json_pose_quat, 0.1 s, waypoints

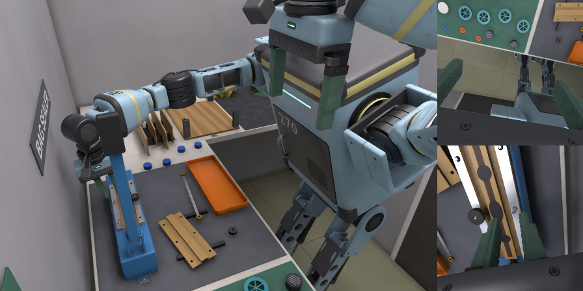R 623 -121 957, -16 -1 -99, 99 1 -16, 23. L 334 289 1344, 0 0 -100, 0 -100 0, 110. Base. Camera 592 634 1529, -31 -79 -53, -93 37 -1
{"right": {"position": [0.623, -0.121, 0.957], "rotation": [0.055, -0.702, -0.707, 0.059], "gripper": 0.023}, "left": {"position": [0.334, 0.289, 1.344], "rotation": [0.000, -1.000, 0.000, 0.000], "gripper": 0.110}, "base": [0.000, 0.000, 0.000]}

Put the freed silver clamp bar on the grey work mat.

{"right": {"position": [0.623, -0.121, 0.935]}, "left": {"position": [0.335, 0.289, 1.344]}, "base": [0.000, 0.001, 0.000]}
